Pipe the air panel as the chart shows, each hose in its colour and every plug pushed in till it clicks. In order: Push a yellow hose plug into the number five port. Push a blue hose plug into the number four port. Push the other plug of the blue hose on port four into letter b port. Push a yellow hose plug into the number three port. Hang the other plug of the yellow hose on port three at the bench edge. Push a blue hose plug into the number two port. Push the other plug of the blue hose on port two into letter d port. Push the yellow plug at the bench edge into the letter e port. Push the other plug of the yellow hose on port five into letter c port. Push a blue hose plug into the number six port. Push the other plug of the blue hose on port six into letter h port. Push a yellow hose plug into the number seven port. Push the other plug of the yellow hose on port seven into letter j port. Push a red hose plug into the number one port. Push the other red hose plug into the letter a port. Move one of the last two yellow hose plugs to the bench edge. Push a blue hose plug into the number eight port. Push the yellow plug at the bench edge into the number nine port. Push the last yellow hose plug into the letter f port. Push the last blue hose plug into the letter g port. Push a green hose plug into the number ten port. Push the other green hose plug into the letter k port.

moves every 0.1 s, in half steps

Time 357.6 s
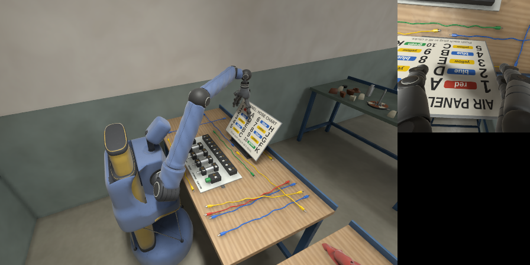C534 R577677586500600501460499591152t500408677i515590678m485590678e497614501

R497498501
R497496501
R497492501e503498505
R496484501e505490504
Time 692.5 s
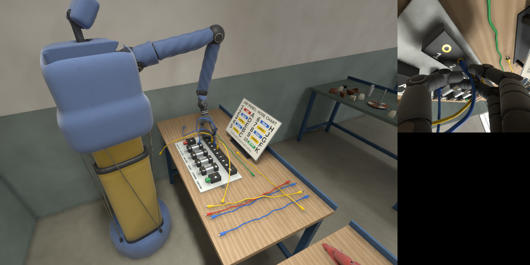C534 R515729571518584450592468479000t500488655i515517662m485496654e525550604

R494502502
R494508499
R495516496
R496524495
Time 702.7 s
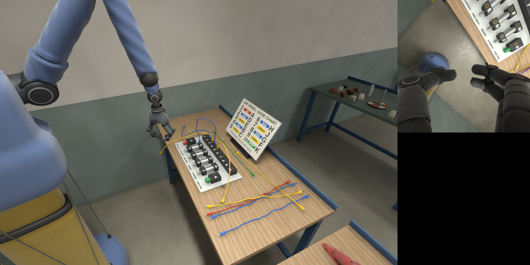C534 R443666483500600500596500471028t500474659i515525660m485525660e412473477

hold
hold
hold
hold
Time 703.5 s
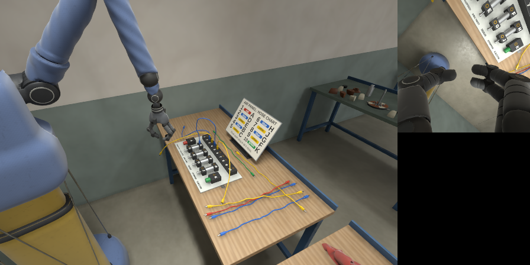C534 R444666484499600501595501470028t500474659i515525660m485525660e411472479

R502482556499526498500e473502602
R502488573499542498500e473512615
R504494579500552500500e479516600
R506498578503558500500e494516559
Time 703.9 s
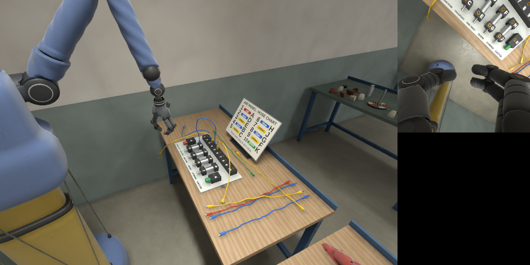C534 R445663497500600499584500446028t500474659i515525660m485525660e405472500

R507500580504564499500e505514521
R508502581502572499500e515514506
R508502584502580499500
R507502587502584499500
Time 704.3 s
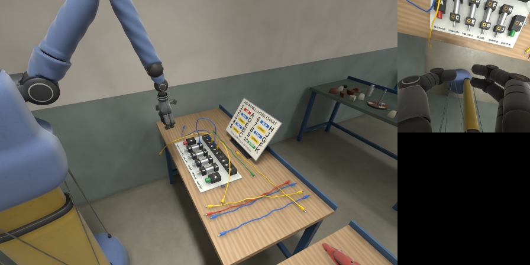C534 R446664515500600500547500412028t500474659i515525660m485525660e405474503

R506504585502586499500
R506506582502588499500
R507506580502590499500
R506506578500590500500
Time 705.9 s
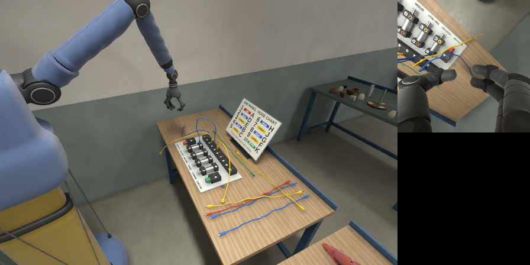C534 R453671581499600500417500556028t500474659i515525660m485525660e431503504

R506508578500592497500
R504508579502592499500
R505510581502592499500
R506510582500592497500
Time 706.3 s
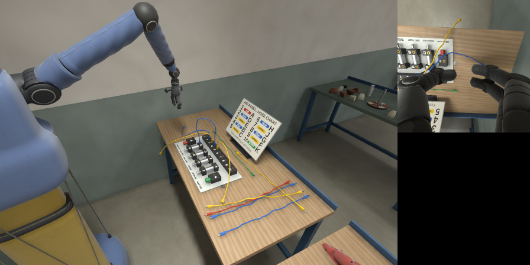C534 R454673598499600500470500595028t500474659i515525660m485525660e437518509

R505510588500590497500
R507512590500588497500
R506514592500586497500
R507514597500582497500
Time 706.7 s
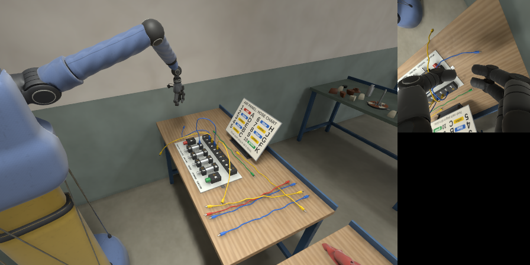C534 R456676614499600499526501597028t500474659i515525660m485525660e440535520

R507514597500576497500
R507514587503562498500
R505514574503546498500
R505510554500528497500
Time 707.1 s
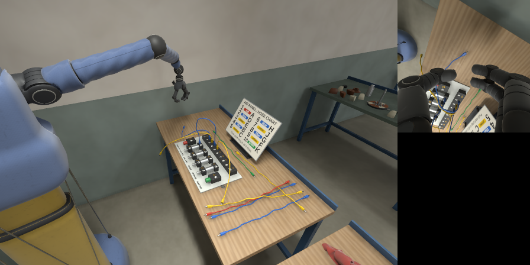C534 R458680636499600500572501570028t500474659i515525660m485525660e438554533

R502510536500512497500
R502506516
hold
R499494496502500499500
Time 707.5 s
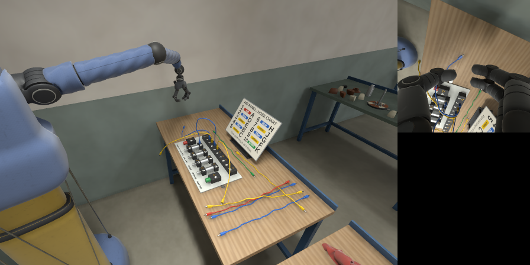C534 R458682641500600499576501565028t500474659i515525660m485525660e437561537

hold
B498500498
B489501488
B475504471
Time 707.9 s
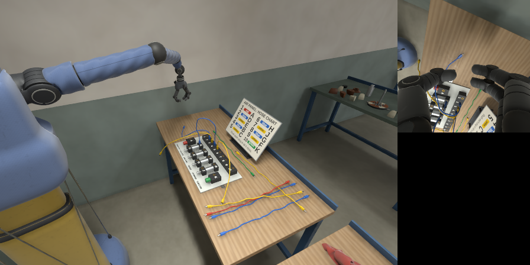C534 R462682638500600499577500564028t500474659i515525660m485525660e439561534

B462506458
B459506454
B464504462
R490494501 B478502476
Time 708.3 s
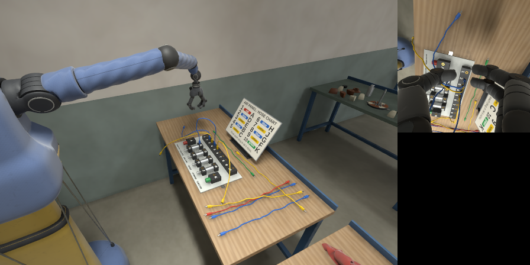C534 R495680598499600501584500555028t500474659i515525660m485525660e458559499

hold
hold
R489506517
hold
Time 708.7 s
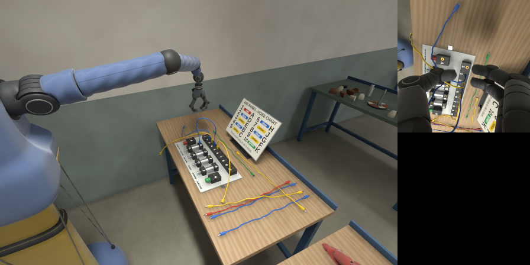C534 R496682596500600500584500553028t500474659i515525660m485525660e461562496

hold
hold
R501492490
hold
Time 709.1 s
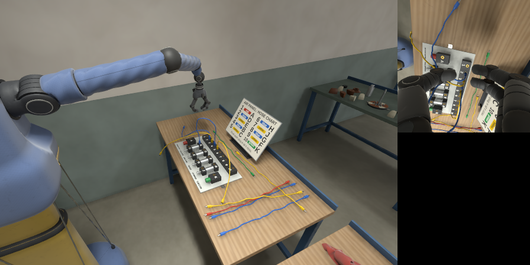C534 R498681594500600500585500553028t500474659i515525660m485525660e461560495

hold
R486510506500502500500
R475522511500504500500
R460538523500508500500
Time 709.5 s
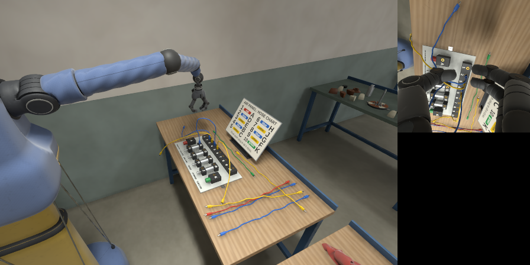C534 R495684597500600500585500552028t500474659i515525660m485525660e460563497

R450550532501514499500
R439568544501522499500
R431576552501528499500
R425582555500534500500
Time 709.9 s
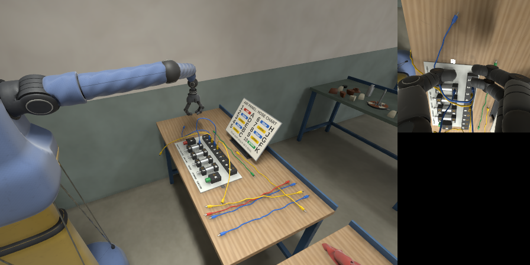C534 R485695604500600500591500542028t500474659i515525660m485525660e457579504

R425580555501534499500
R425582552501534499500
R426580551501530499500
R436572544501524499500
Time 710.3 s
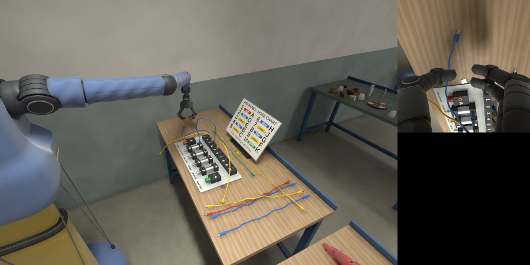C534 R469716618499600500599501516028t500474659i515525660m485525660e449600514

R449560537501518499500
R465544524
R475532514501504499500
R489514503
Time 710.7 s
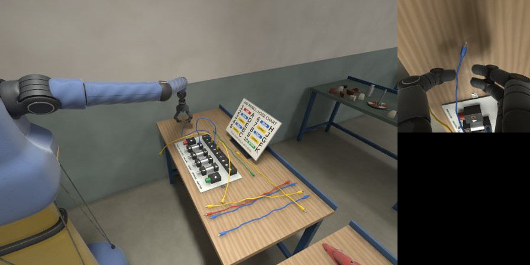C534 R460727624499600499600501507028t500474659i515525660m485525660e442610521

hold
hold
hold
hold
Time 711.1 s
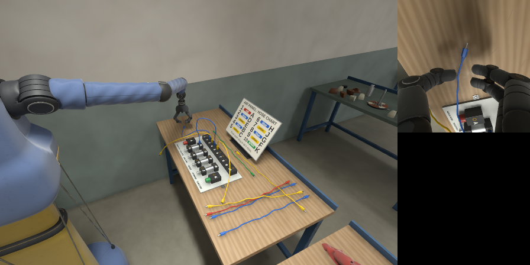C534 R460727625500600500600500507028t500474659i515525660m485525660e442611521

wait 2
R499496496
hold
R500494492
R503494489
hold
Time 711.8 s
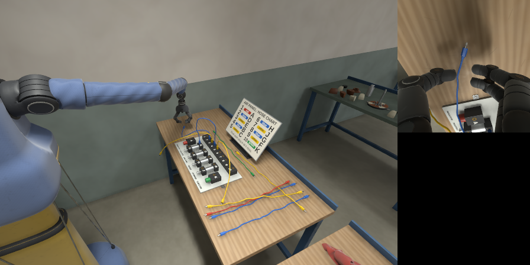C534 R460727624500600500600500507028t500474659i515525660m485525660e442610520

hold
hold
R497508503
R496524513
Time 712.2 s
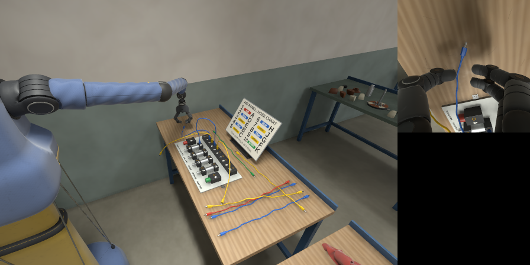C534 R461727624500600500600500507028t500474659i515525660m485525660e442611521

R494540520
R494550523
R496556516501502499500
R496556507
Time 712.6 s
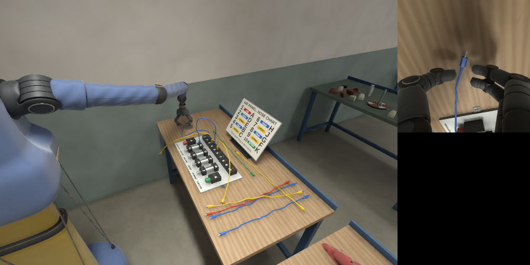C534 R460739629499600499600501507028t500474659i515525660m485525660e432619529

R497544500
R497528497
R497514494
R499506493
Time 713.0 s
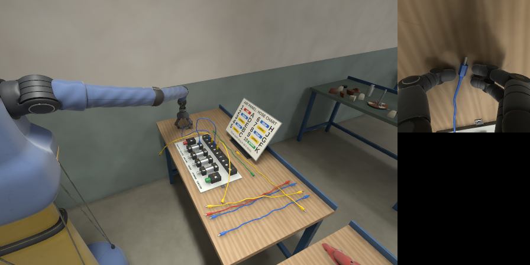C534 R460746630500600500600500506028t500474659i515525660m485525660e427623532

R499502493
hold
hold
Rt500503500i500496500m500496500
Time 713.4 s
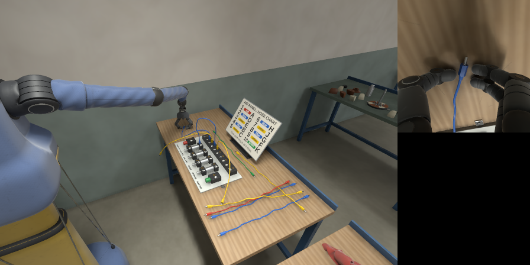C534 R460747630500600500600500506028t500474658i515525660m485525660e427624532

Rt500504500m500495500
R496500493i500496500
Rt500503501i500496501m500496501
Rt500503501i500496501m500496501
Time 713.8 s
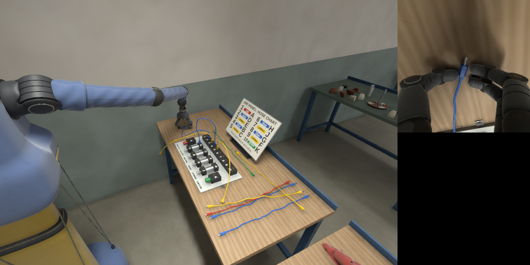C534 R460747630500600500600500506020t500477658i515520659m485520660e427623532

Ri500496501m500496501
Rt500504500i500495500m500495500
Rt500499500i500495500m500495500
Ri500499500m500495500
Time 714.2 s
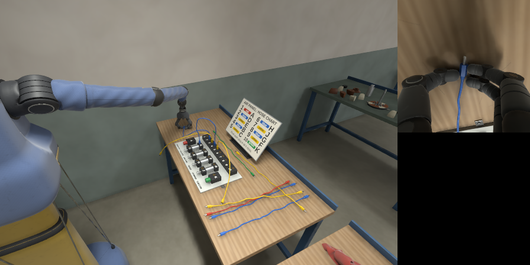C534 R460747630500600500600500506012t500480658i515515660m485514660e427623532

Ri500501500m500495500
Rm500495500
Rm500496501
Rt500502500i500499500m500500499
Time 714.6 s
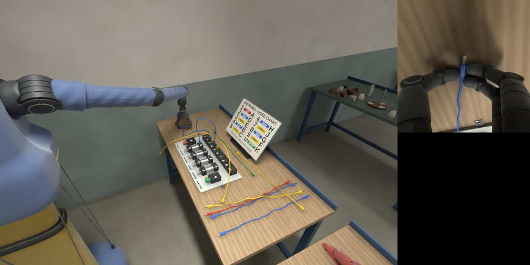C534 R460747630500600500600500506011t500479658i515515659m485509660e427623532

Rt500505499i500497499m500499499
hold
hold
Ri500497500
hold
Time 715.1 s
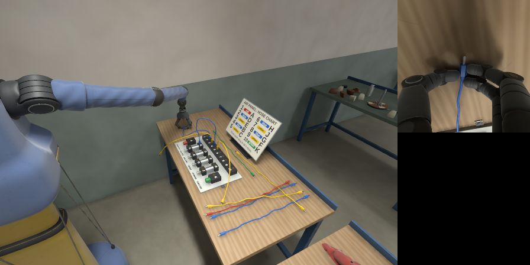C534 R460747630500600500600500506009t500481658i515515659m485510659e427624532

hold
hold
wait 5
R497494494
R497490494
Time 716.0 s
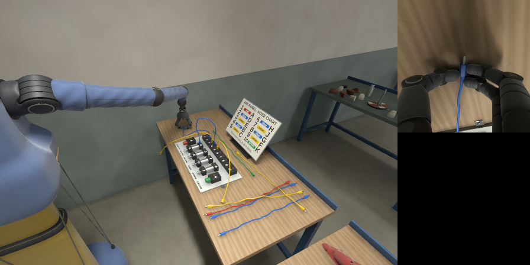C534 R460747630500600500600500506009t500481658i515515659m485510659e427623532

R497482494
R496476493
R497480492t500503499i500497499m500497499
hold
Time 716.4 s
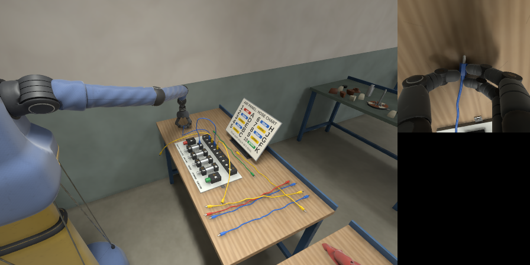C534 R460744630500600500600500506007t500482658i515513660m485510660e429622530

Rt500503499i500497499
Rt500504499i500496499m500496499
Rt500505498i500496498m500496498
Rt500505498i500496498m500495498
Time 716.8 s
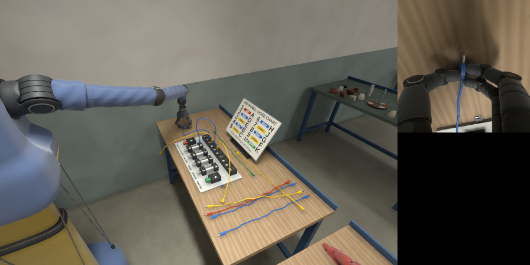C534 R460744630500600500600500506006t500483658i515513660m485509660e429622531

Rt500506498i500495498m500494497
R496494493
Rt500507497i500494497m500493497
Ri500493496m500493496
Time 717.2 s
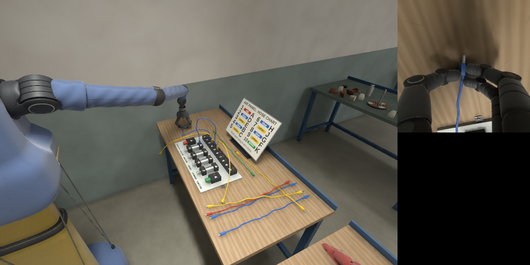C534 R460744630500600500600500506005t500483658i515513661m485509661e429622530

Rt500508496m500492496
hold
R497484497t500509495i500492496m500492495
R497466497500498500500
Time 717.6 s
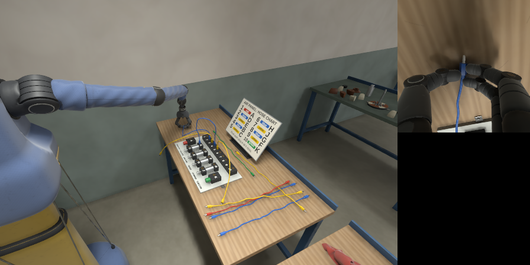C534 R460743630500600500600500506005t500484658i515513660m485509661e430622530

R496444499500490500500
R492424497500480500500
R480408492500468500500e524456493
R463400480499456501500e535444479
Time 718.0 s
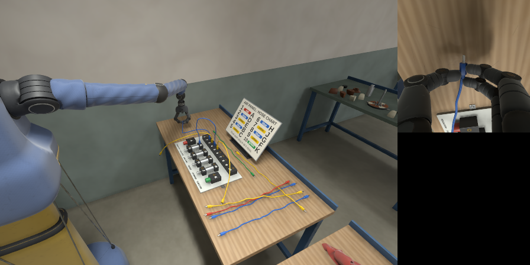C534 R458729630501600500598499520005t500484658i515513660m485509661e436614527

R445412465499446501500e542448469
R429442449499440501500
R419476436499438501500
R417504431497438503500
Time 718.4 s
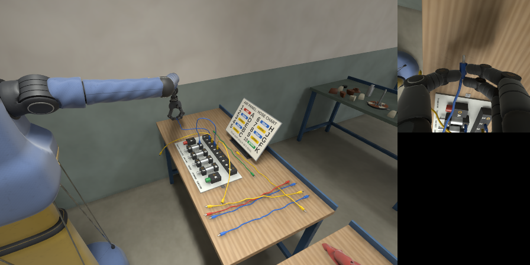C534 R444717622502600501582498558005t500484658i515513660m485509661e448601516

R419522428499436504500
R424534426499434504500
R428542425499436504500
R429552426497438503500
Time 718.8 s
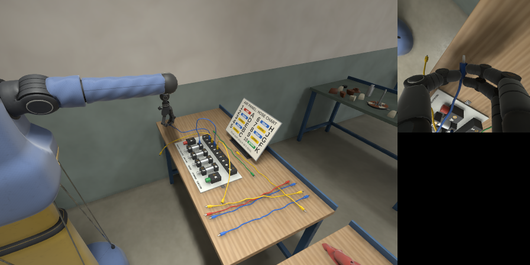C534 R428724607501600500548499588004t500484658i515513660m485509661e453594510

R431558431499440501500
R428568436500444503500
R432568449500452503500
R438564463499464501500
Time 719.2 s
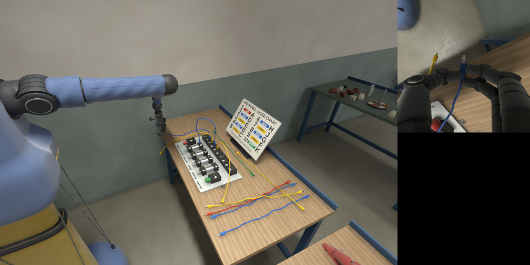C534 R416736596501600500513500599004t500484658i515513660m485509661e453597509

R448552479499476501500
R459540487500488503500
R476522493501496501500
hold
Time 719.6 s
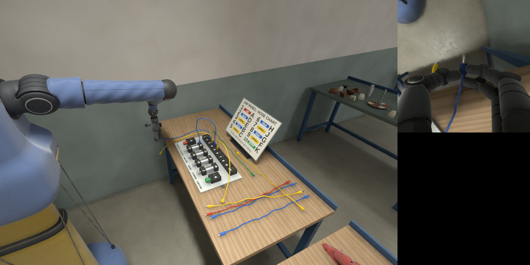C534 R406747592500600500498500600004t500484658i515513660m485509661e451604510

R497498497
R499496499
hold
hold
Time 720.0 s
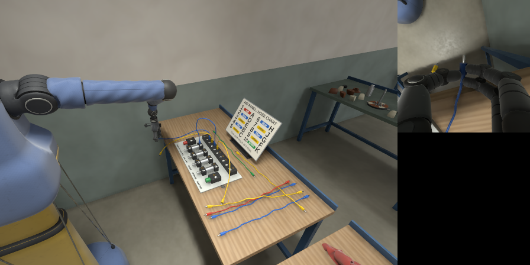C534 R405747592500600500498500600004t500484658i515513660m485509661e451604510

hold
R500496500
R501496501
hold
hold
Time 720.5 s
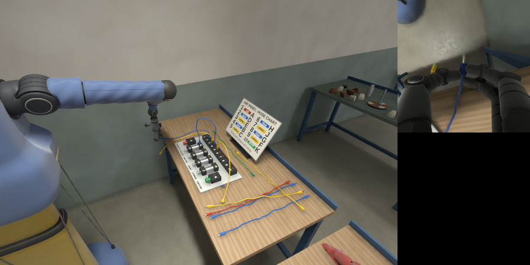C534 R406747593500600500498500600004t500484658i515513660m485509661e451605511

hold
Rt500507496i500493496m500494496
Rt500500499i500501498m500503498
Rt500492501i500510499m500513499
Rt500489501i500513500m500516500
Rt500490501i500512501
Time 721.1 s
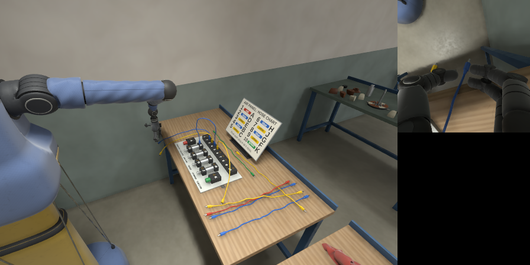C534 R406747593500600500498500600024t500475659i515522660m485522660e451605511

Rt500495500i500506501m500507500
Ri500502500
hold
hold
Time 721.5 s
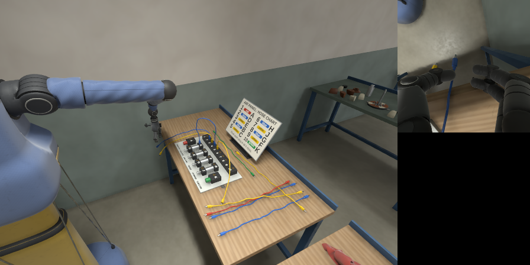C534 R406747593500600500498500600031t500472659i515526660m485526660e451605511

hold
hold
hold
hold
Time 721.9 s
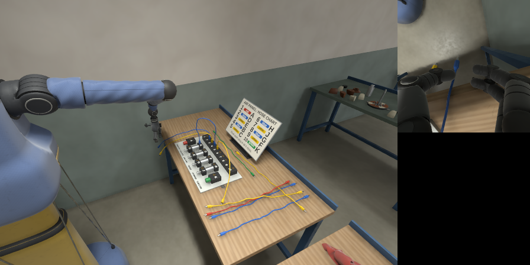C534 R406747593500600500498500600031t500472659i515526660m485526660e451605511

hold
hold
hold
R499490499
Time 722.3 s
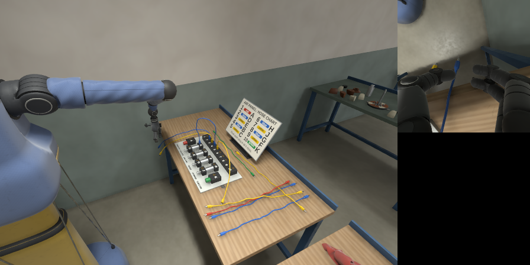C534 R406747593500600500498500600031t500472659i515526660m485526660e451605511

R499478499
R503466506
R510458518
R517460528
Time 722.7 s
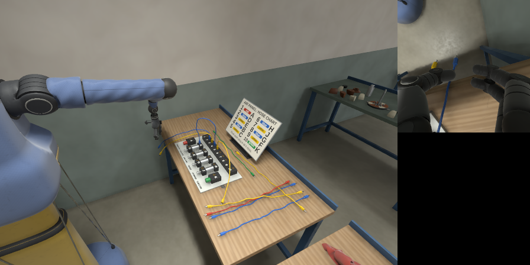C534 R407741595500600500498500600031t500472659i515526660m485526660e451602510

R525470534
R527482533
R524490524
R516494513
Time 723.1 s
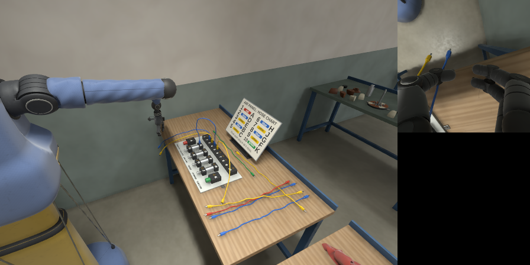C534 R413738602499600500498500600031t500472659i515526660m485526660e450603512

R507494504
hold
hold
hold
hold
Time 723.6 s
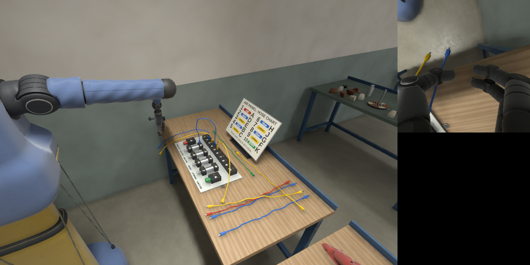C534 R413738602500600500498500600031t500472659i515526660m485526660e450603512

hold
hold
R489498483501498499500
R477502469506496500500
R466510452513494501500
